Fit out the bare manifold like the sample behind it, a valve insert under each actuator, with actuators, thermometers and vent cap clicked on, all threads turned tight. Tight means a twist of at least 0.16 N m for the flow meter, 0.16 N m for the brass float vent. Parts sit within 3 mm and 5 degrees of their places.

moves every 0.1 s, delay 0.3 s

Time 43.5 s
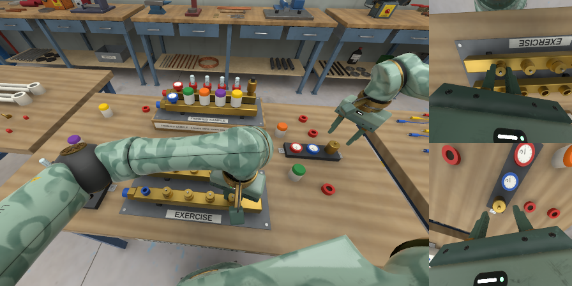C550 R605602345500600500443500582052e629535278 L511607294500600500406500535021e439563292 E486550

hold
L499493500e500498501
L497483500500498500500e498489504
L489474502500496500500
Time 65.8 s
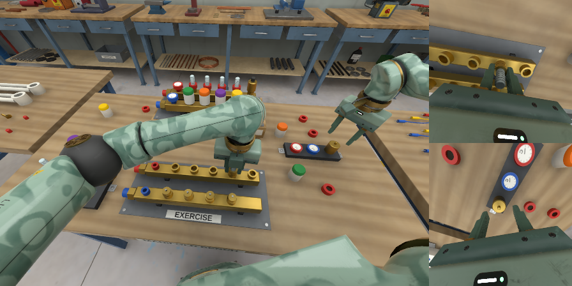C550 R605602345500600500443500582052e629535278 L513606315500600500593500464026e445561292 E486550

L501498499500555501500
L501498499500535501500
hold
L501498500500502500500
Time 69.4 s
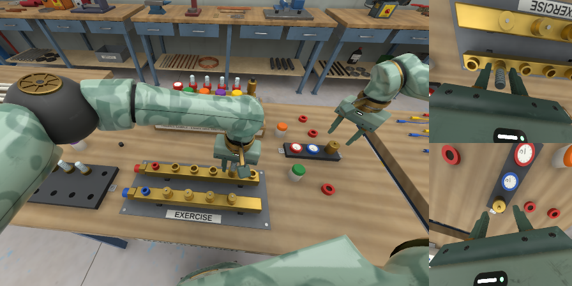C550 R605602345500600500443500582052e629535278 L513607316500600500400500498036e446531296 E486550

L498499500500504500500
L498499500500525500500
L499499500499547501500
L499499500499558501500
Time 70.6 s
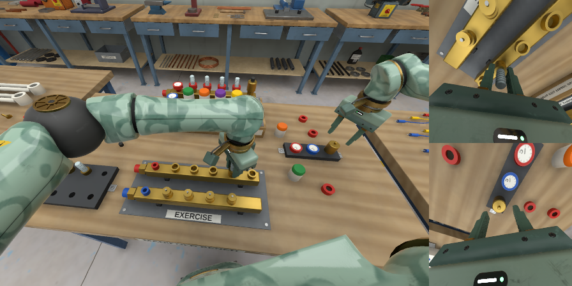C550 R604602345500600500443500582052e629535278 L513607315500600500475500597026e443544296 E486550

L500499499499559501500
L500499499499559501500
L500499499499559501500
L500499499499559501500
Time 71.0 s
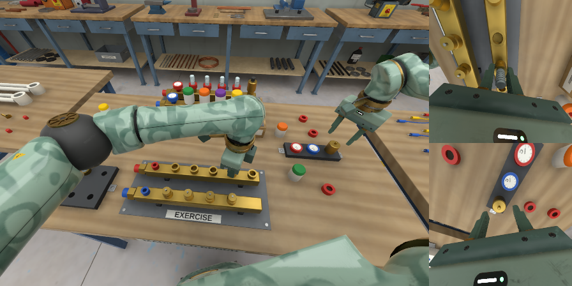C550 R605602345500600500443500582052e629535278 L513606315500600500548500588026e443550295 E486550

L500499499499559501500
L500499499499559502500e506516495
L501499499499559502500
L501499499499560502500
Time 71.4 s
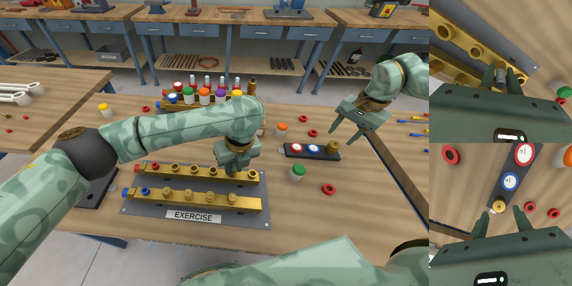C550 R605602345500600500443500582052e629535278 L513606315501600500600499509026e443558293 E486550

L501499499500560501500
L501499499500559501500
L501499499500555501500e507513494
L501498499500536501500
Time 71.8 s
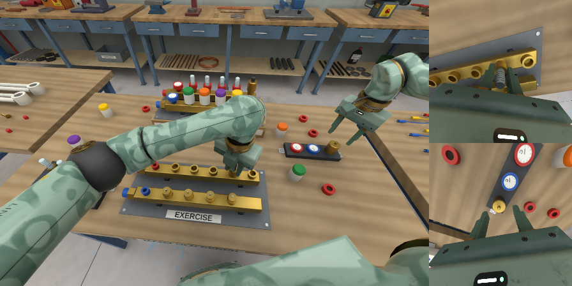C550 R605602345500600500443500582052e629535278 L513607315500600500571500429026e446564291 E486550

L500499499
L500499499500503500500
hold
hold
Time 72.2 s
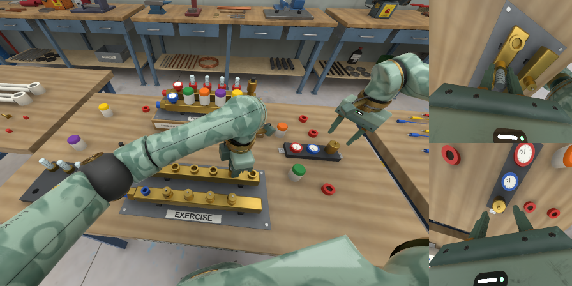C550 R605602345500600500443500582052e629535278 L513607315500600500516500401026e447568289 E486550

hold
hold
hold
L499499499
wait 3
R500508498
R501518497
R501525497
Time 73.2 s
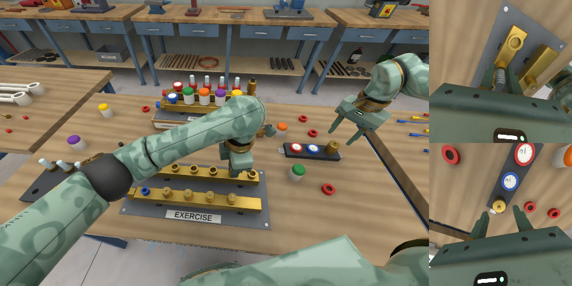C550 R605602345500600500443500582052e629535278 L513607315500600500516500401026e447568289 E486550

R500525499501501500500
R500520499
R500513499
R500506499
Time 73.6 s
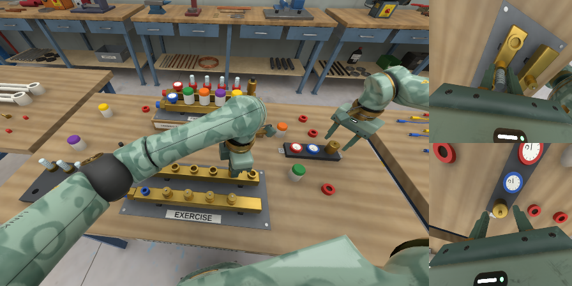C550 R605610344500600500443500582052e629536278 L513607315500600500516500401026e447568289 E486550

hold
hold
R499499500500500500473 L499499499500501500511
hold
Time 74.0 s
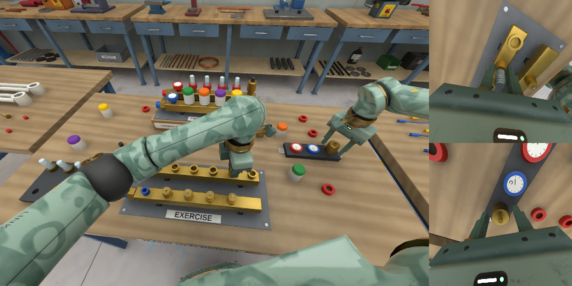C550 R605615344500600500444500583052e628536279 L513607315500600500516500401026e447568289 E486550

hold
hold
R500499499
hold
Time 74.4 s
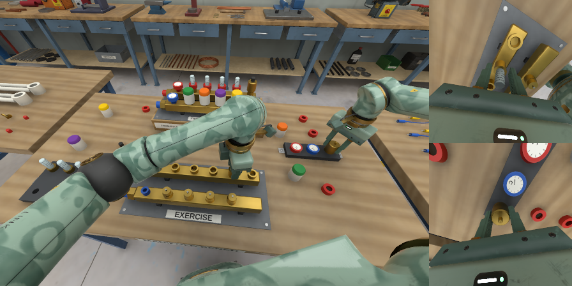C550 R605615344500600500444500583035e628536280 L512607315500600500515500401037e447568290 E486550

L500499499
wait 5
R499498499
hold
R500498500
hold
hold
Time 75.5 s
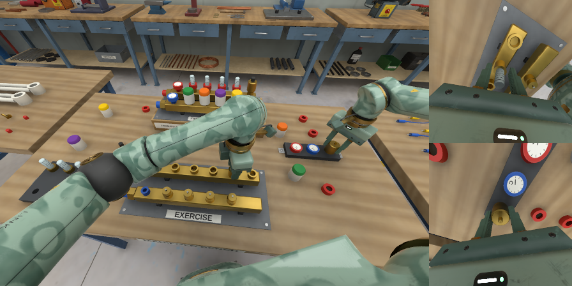C550 R605615344500600500444500583035e628536279 L512606315500600500515500401037e447568290 E486550

R500492499 L499488500500496500500
R498484499500498499500 L497475500500491500500
R492477496500491499500 L492462499500482500500
R484472493500484500500 L485454500500473500500
R471472488500480500500 L475452500500469500500
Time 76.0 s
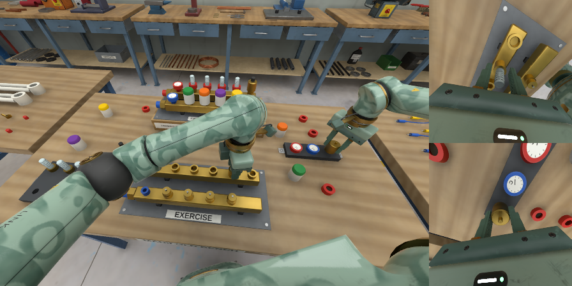C550 R605613344500600500444500583035e629536279 L512603315500600500519500402037e446563291 E486550

R460474484500480500500 L466456500500468500500
R454477482500480500500 L457463501500468499500e460462501
R452480481499479500500 L451470502500468499500
R451485481499479500500 L448478502500469500500
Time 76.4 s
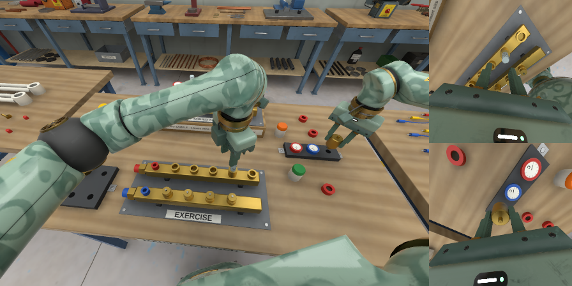C550 R596602340500600501426500567035e629535277 L505585316500600500554500416037e435543296 E486550

R450486481500480500500 L446483502499469500506
R450488480500480500500 L443489502499468500500
R450490480499480500500 L442494502500468500500
R449492480499480500500 L442498502500469500500
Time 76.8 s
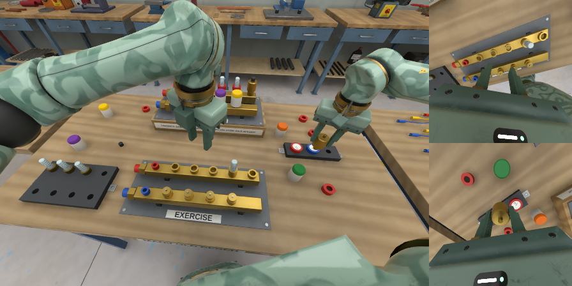C550 R576594333501600501409500542035e626531284 L484573317500600501586500449040e415531292 E486550

R449494480499479500500 L443501502500469500500
R449497480499479501500 L443504502500469500500e462501473
R450500480499480501500 L444507502500469500500
R452504482500480501500 L444510502499469500500
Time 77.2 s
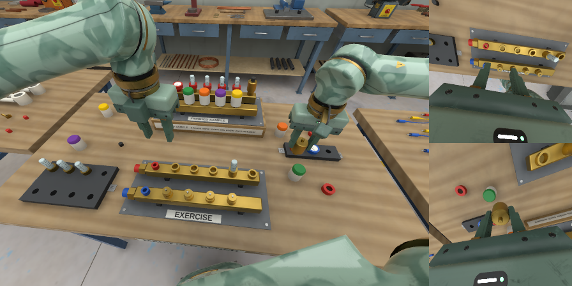C550 R557590326501600501401501517035e620527293 L463571318501600500599500487043e399528285 E486550

R458509484500480501500 L445512501500469500500
R470513489499483501500 L446515502500469501500
R483514493499487501500 L447517502500469501500
R493510497500492500500 L449519502500469500500
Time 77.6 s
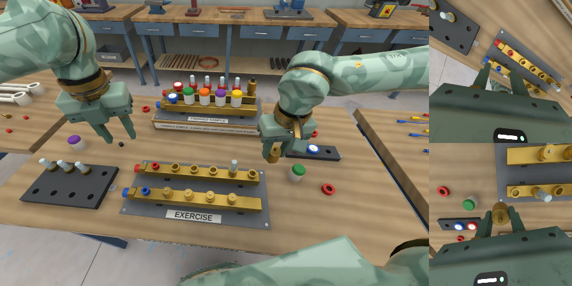C550 R534591318501600501401501483035e602523310 L436574319501600500592499539043e381529269 E486550

R498504499500497500500 L450522501500469500500
L451526502500469501500
L453530502501469501500
L460533502501470501500
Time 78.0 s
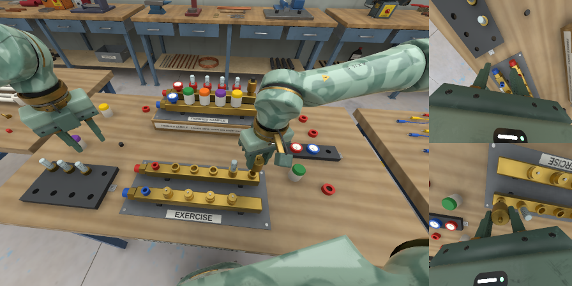C550 R527596315501600500406501467035e597524314 L413582320501600500565500576043e372533258 E486550

L469533501501471500500
L481529500500474500500
L491522500500480500500
L498512500501489501500
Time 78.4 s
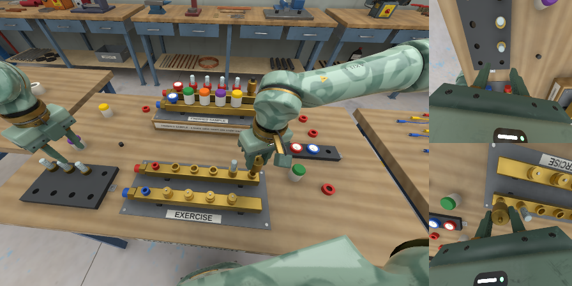C550 R527596315500600500406500467035e597524314 L395596321500600500525500597043e369539252 E486550

L500504500
R500499499 L500500499500500500500
hold
hold
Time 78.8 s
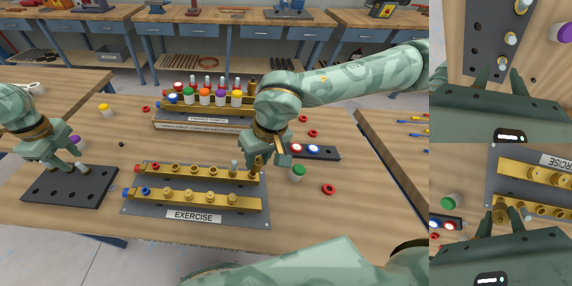C550 R527596315500600500406500467035e597524313 L391604321500600500500500600043e369542252 E486550

hold
hold
L501499500
hold
hold
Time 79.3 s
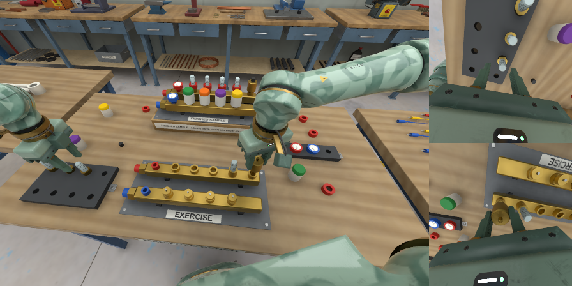C550 R527596315500600500406500467035e597524314 L391604321500600500501500600043e369542252 E486550

L500500500
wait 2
R500503499
R500507499
R500509499
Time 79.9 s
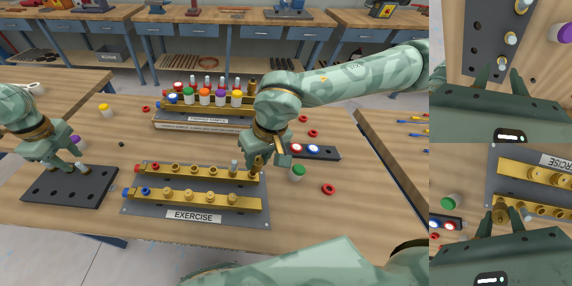C550 R527596315500600500406500467035e597524314 L391604321500600500501500600043e369542252 E486550

R500509499
R500509500
R500508500
hold
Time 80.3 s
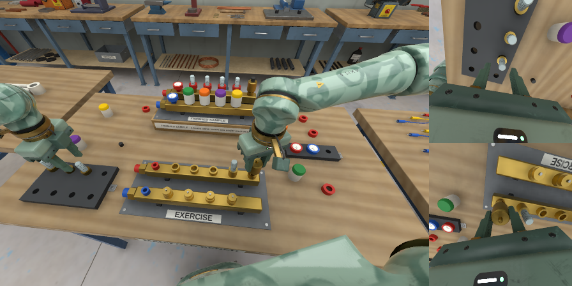C550 R527600315500600500406500467035e597526314 L391604321500600500501500600043e369542252 E486550

R501501499
hold
hold
R500501499500524501500
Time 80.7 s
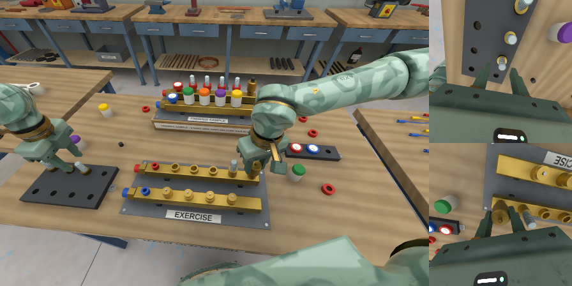C550 R527602315500600500406500467035e596527314 L391604321500600500501500600043e369542252 E486550

R500501499500547500500
R500501499500557500500
R499501499501558500500
R499501499501559500500e502510500
R499501499501559500500
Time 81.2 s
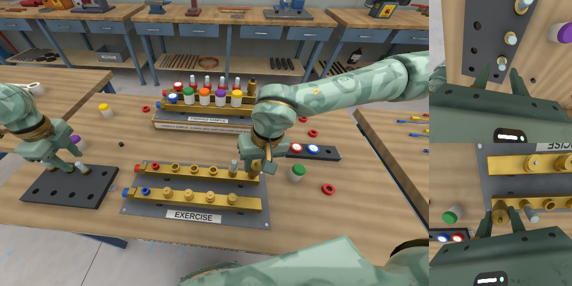C550 R527602315500600500400500510035e597531314 L391604321500600500501500600043e369542252 E486550

R499501499501558500500
R499501499501558500500
R499501500501558500500
R499501500501559500500
